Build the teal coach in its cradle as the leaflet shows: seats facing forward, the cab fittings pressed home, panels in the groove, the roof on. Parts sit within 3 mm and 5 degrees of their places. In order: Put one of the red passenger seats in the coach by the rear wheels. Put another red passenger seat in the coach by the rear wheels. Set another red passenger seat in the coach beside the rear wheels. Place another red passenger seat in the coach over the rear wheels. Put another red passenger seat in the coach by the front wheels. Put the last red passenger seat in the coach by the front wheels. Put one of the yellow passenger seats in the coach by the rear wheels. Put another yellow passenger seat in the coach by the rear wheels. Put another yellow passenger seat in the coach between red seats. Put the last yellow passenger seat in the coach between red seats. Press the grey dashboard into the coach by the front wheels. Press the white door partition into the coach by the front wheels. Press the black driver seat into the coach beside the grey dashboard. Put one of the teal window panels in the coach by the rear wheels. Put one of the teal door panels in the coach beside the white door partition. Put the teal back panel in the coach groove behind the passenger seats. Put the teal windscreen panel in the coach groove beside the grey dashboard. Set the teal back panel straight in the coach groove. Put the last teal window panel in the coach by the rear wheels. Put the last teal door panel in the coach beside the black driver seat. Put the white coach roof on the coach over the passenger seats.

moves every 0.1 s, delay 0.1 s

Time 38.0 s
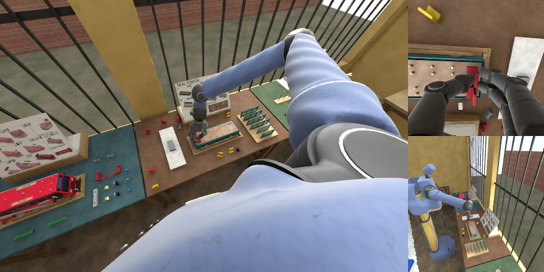C557 R486699373491600498408491462002t500488676i515512678m485512678e588564392 E473557

R499505498
R499505499
hold
hold
hold
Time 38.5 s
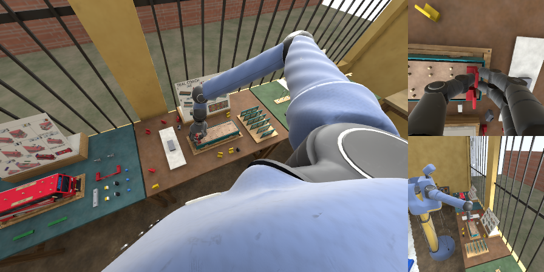C557 R486701373491600498408491461002t500488676i515512678m485512678e588566392 E473557

R499501498t500506498i500495498m500495498
R499503499t500501500i500499500m500499500
R500502499t500499500i500502500m500502500
Rt500497500i500503500m500503500
Rt500496500i500504500m500504500
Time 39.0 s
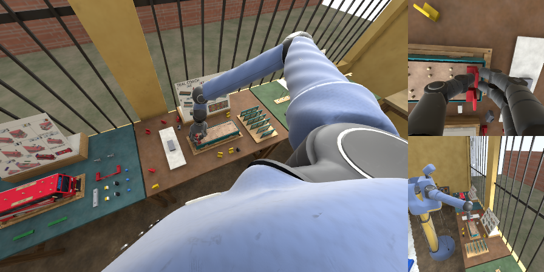C557 R486702373491600498408491462005t500486677i515514678m485514679e588567392 E473557

Rt500494500i500505500m500505500
Ri500503500m500503500
hold
hold
hold
R499496499t500498500i500502500m500502500
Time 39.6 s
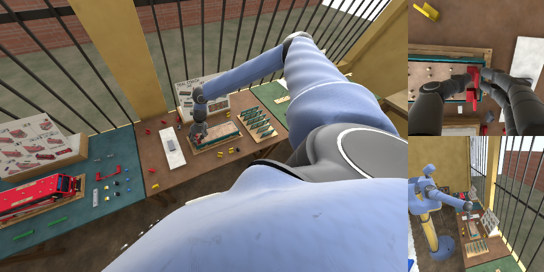C557 R486702373491600498408491462016t500480677i515519678m485518679e588567392 E473557

R498485499500499500500
R493475500500498500500
R476476506500494500500e481485507
R458483512500489499500
R447494517500487499500
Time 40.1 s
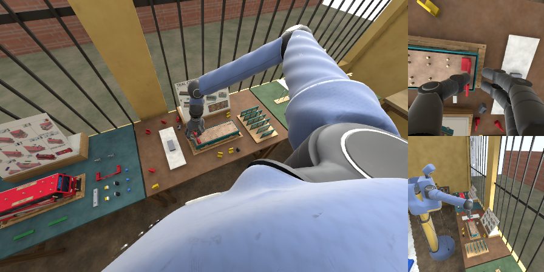C557 R479694376491600497411491455019t500478677i515520678m485520679e584562394 E473557

R444502518500487499500
R444506517500487499500e442502508
R445507517501487500500e442503505
R444508517501487500500e442505502
R446509516501488500500e442507499
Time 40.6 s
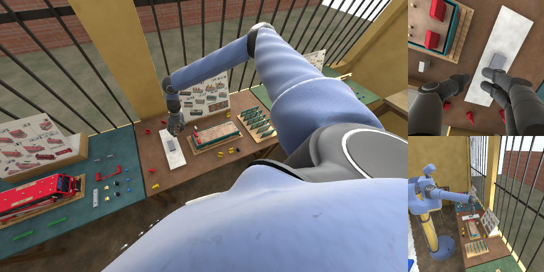C557 R449697386494600494425492434020t500478677i515520678m485520679e554562399 E473557

R444508517502487500500e441504497
R445509517502487500500
R444509517501487500500
R445508517501487500500
R444509517502487500500
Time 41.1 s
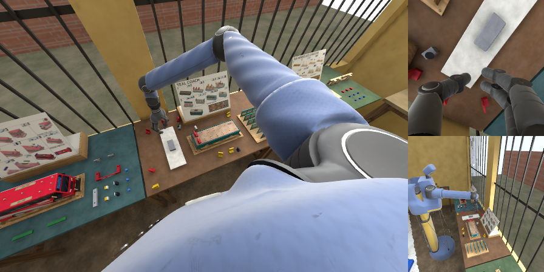C557 R418702396496600493444492417020t500478677i515520678m485520679e521564397 E473557

R445509517502487500500e436508479
R446509517502487500500e436508474
R449509516502488500500e438510470
R461511511502491501500
R476512507502494501500
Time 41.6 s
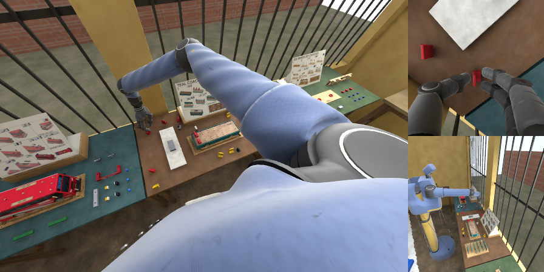C557 R390708405499600493466493406020t500478677i515520678m485520679e486569384 E473557

R489507504502496500500
hold
hold
hold
R501508498t500505500i500495500m500494500
